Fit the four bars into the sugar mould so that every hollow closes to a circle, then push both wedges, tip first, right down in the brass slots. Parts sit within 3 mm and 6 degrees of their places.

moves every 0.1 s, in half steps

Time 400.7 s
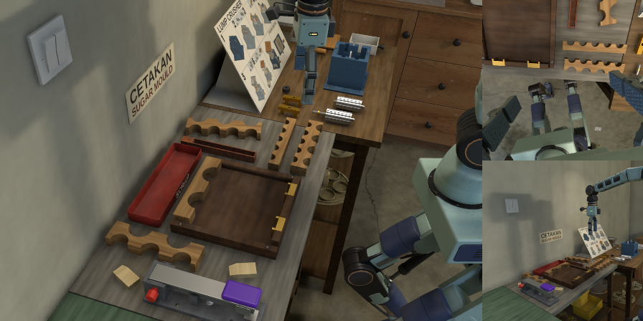C541 R537647493500600499497501600138e619566465

hold
B502502495
B506508481
B511515464
B516520450
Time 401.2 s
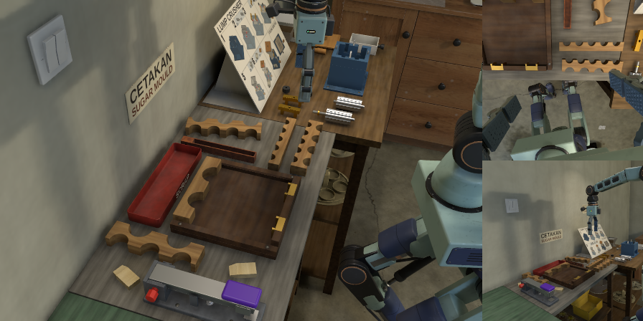C541 R536647496500600499503501600138e617566463

B519524440
B520525437
B519524439
B517522446
B513516459
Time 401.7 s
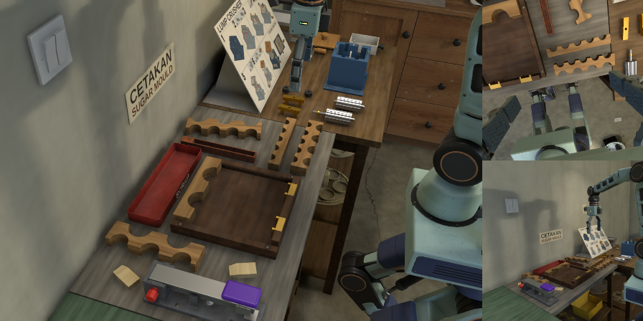C541 R536647506500600499527501596138e608566455

B508510475
hold
hold
hold
hold
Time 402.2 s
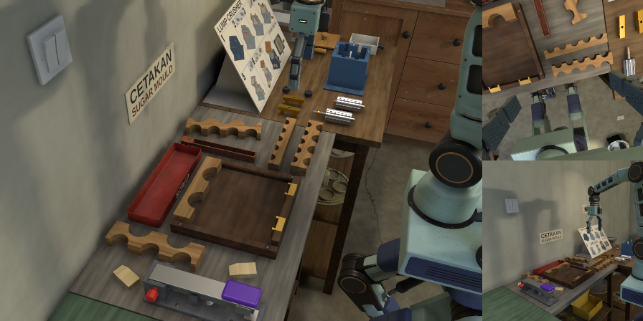C541 R536647508500600499529501596138e605566454

hold
R497522505500478500460
R493548511500454500460
R491570515500436500460
R490584519500422500460
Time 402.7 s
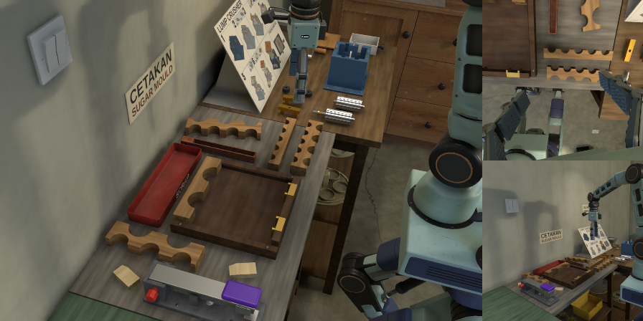C541 R535659510500600499491501600108e603566456

R489588522500416500460
R489592522500412500460
R490590519501414502460
R490590519501414502468
R490590519501414502500
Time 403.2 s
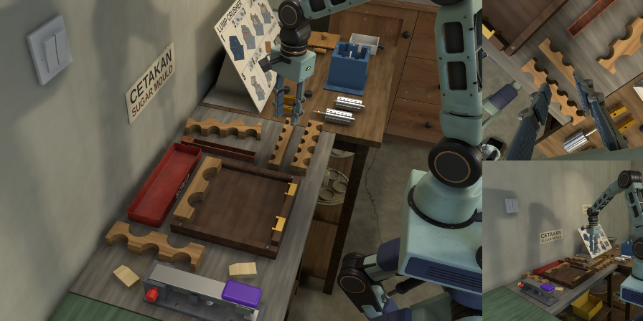C541 R532684515500600499421501561040e593570466

R490586519501420502500
R493568514503444500500
R495548507501470502500
R498524501501488502500
hold
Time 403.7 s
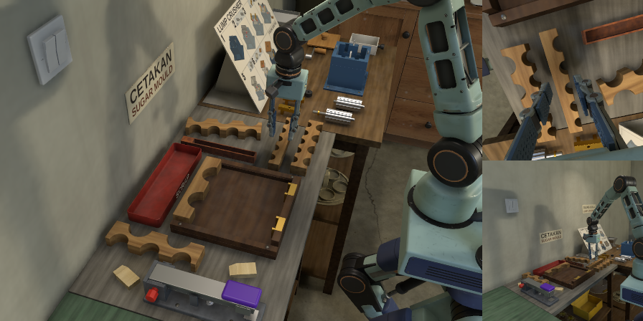C541 R531698518500600500404500529040e587575475

hold
hold
R500516500
R503532500
R503538500
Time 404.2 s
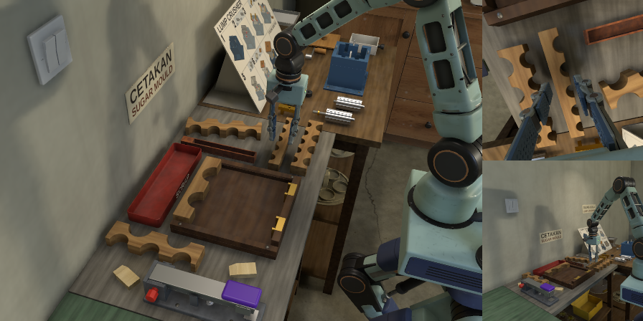C541 R531702518500600500404500529040e585576476

R502536499
R502534499
R500528500
R500514500
R500504500
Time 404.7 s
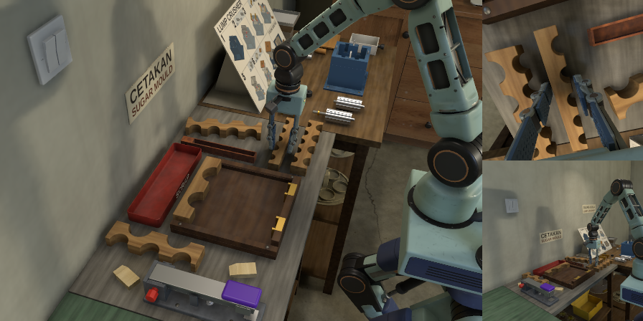C541 R531709518500600500404500529040e582578479

hold
R500500500499500498480
hold
R500500500500500500500
hold
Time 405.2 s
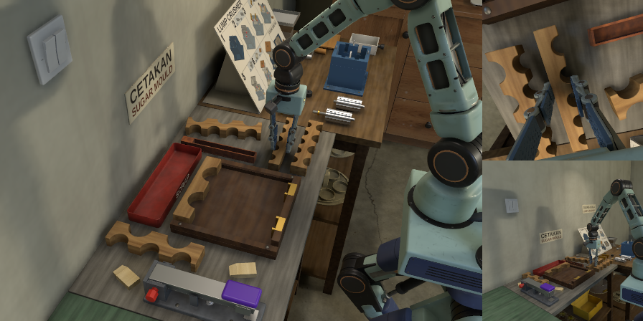C541 R531709518500600500404500529030e582578479

hold
hold
R500496500
R500472500
R499442498
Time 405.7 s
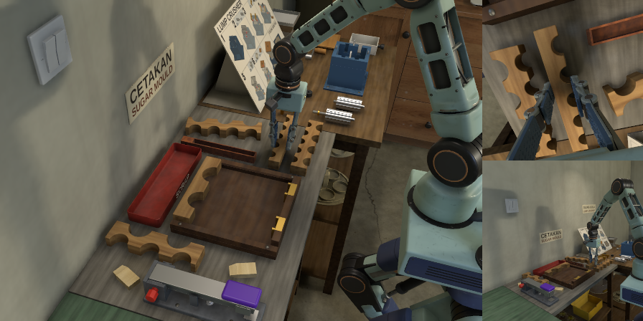C541 R531707518500600500404500529030e583577478

R497420487
R495416468
R489446436
R481482407
R478500394
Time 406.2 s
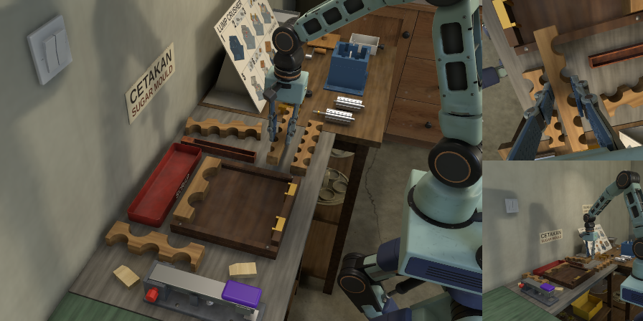C541 R529691504500600500404500529030e591571466

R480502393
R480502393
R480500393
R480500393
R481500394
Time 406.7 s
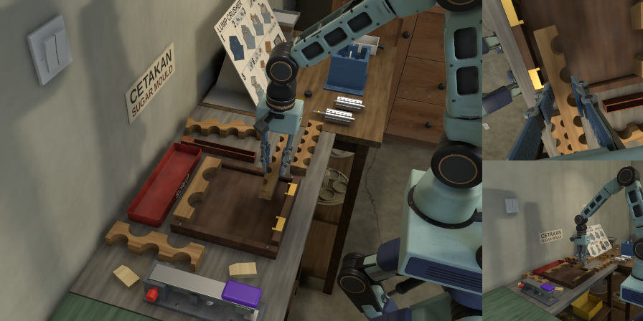C541 R523692474500600500404500529030e592569457

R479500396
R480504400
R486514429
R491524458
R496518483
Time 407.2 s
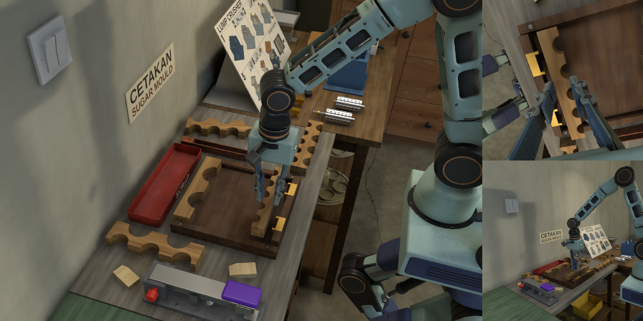C541 R519694452501600500404501529028e588570453

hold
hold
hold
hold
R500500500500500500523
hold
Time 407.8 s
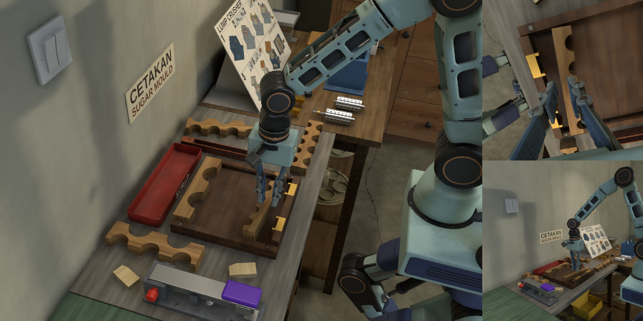C541 R519695452500600500404501529022e587570453

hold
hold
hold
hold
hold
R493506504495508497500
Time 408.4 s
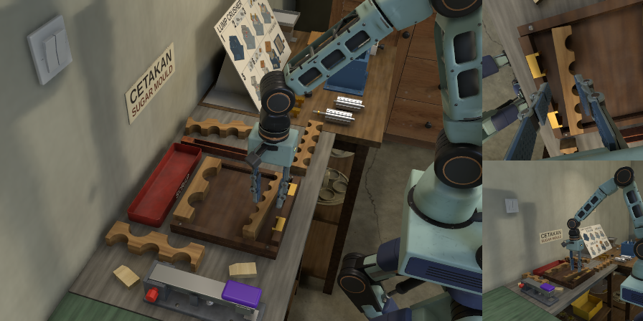C541 R519695452501600499404501530043e587570453

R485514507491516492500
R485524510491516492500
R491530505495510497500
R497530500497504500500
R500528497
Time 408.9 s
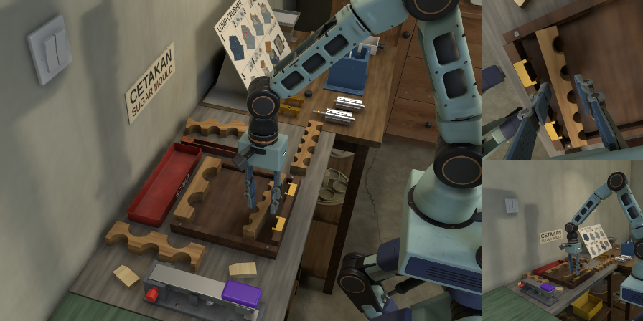C541 R516702453505600493408507539043e579574457

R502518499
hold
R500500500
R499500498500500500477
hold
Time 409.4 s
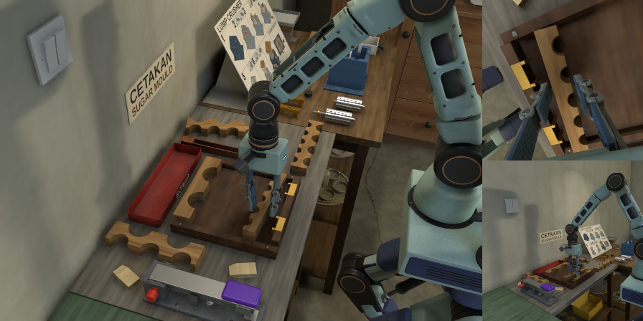C541 R516704453505600493408507539035e578574458

R500500500
hold
hold
R503500500501498502500
R504500499503494503500
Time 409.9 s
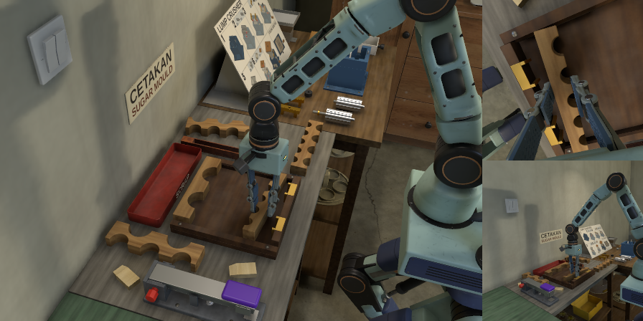C541 R517704453504600494408506538030e578574457

R506500498505490503500
R506500498507490505500
R506502498507490505500
R505502496505492503500
R506504498
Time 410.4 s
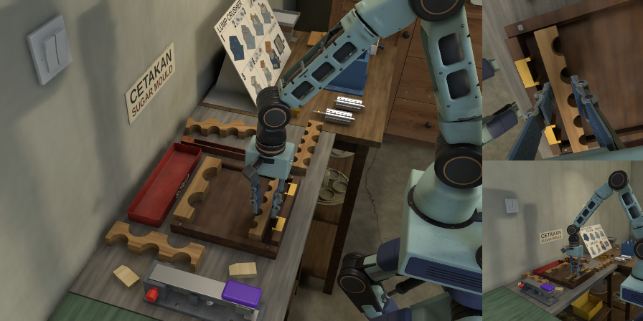C541 R518705452501600499405501530030e581573455

R506506498501500502500
R506506498
hold
hold
hold
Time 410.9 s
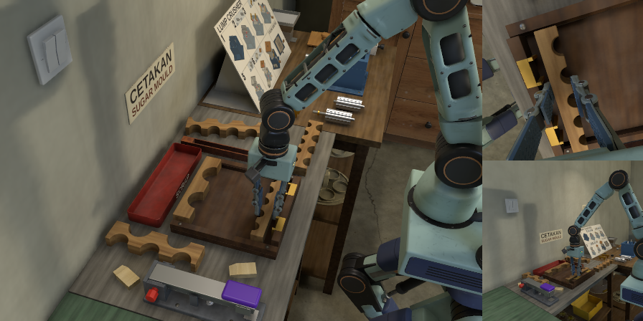C541 R519705452500600500405500530030e581572455

R500502500499500498510
R500502500500500500506
hold
hold
R501490502
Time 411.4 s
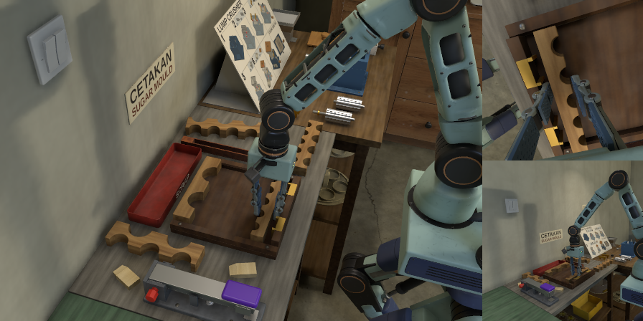C541 R519705452500600500405500530036e581572455

R501464502
R506442511500500500518
R518440534
R531456563
R541480582
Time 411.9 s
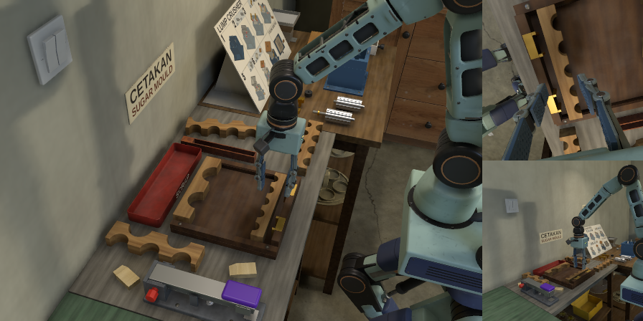C541 R523693459499600499405500530053e592568453

R547500593
R548506597500502497500
R548506597
R547506599
R548506597
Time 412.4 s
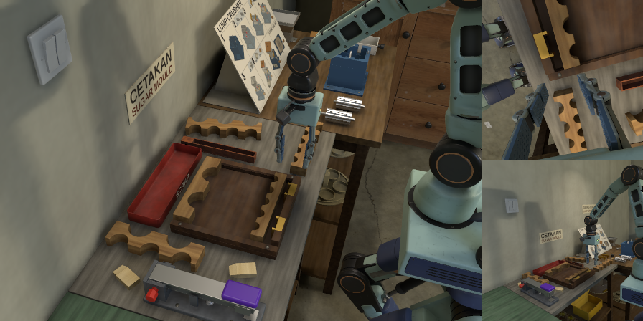C541 R536694486500600499405500531054e597568458

R548506597503502500500
R541508585
R529518561
R516522536
R506514513
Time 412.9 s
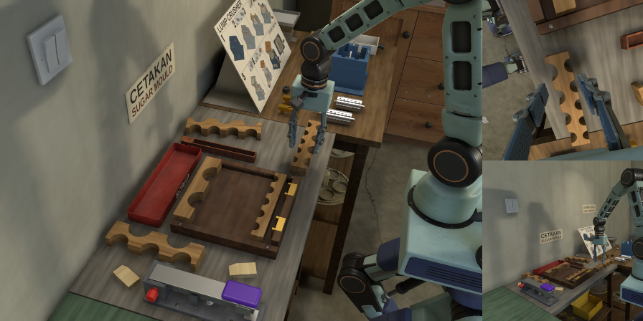C541 R545698506500600499405500532054e597569464

hold
hold
hold
R500514500
R498528501500502500500
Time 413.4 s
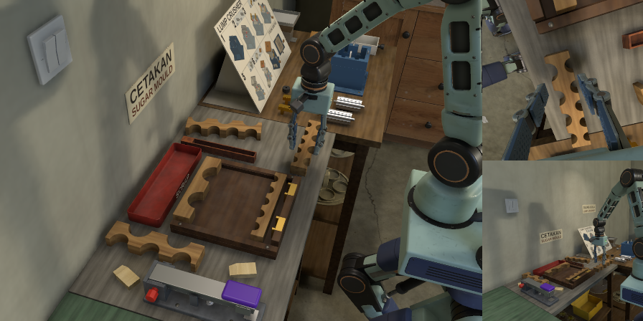C541 R545700506500600500405500532054e596569465

R498536501
R500536500
R500532500
R500526500
R500514500
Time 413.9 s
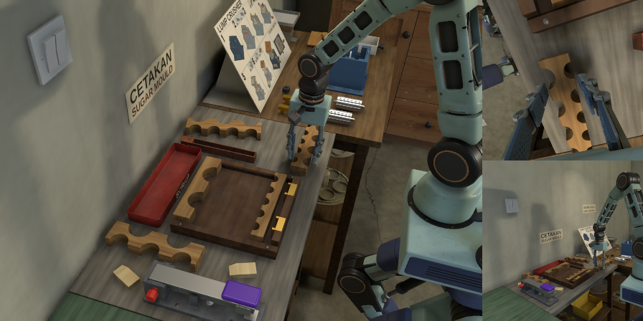C541 R545709506500600500405500533054e591572470

R500504500500500500480
R500500500
hold
hold
hold
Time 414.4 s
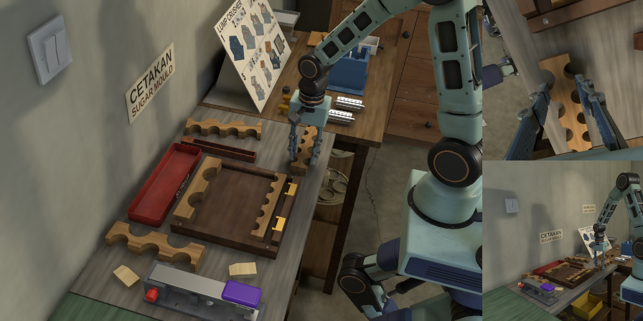C541 R545709506500600500405500533044e590572470

hold
R499496498
R500472500
R500444500500502500500
R497422497500510500500
R491416492502522499500
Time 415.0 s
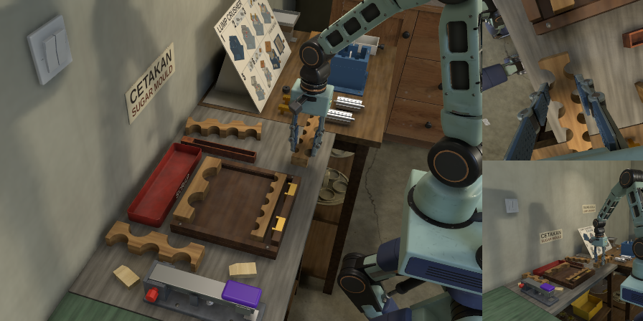C541 R545701506500600500406500534044e596569464

R483444485502544499500
R478480479500560500500
R474500477498568501500
R473502476500570500500
R473500476500570500500
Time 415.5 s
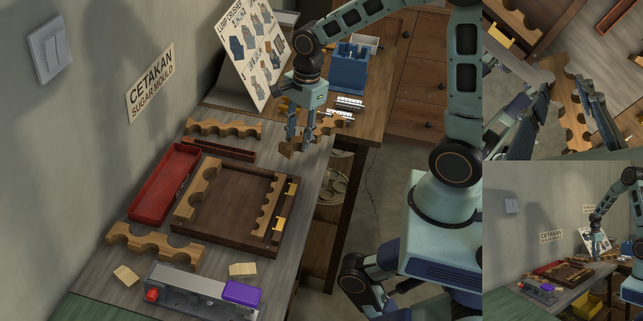C541 R539691500500600500439500580044e597568460

R474500477500568500500
R475500476501568502500
R474500475501570502500
R475500476500568500500
R474500477500570500500
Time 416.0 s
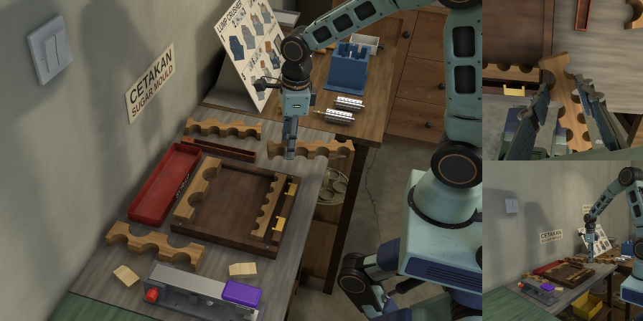C541 R532691493500600500501500600044e594569458

R473500476500568500500
R474500475498570501500
R474500475498570501500
R474500477500570500500
R474500477500570500500
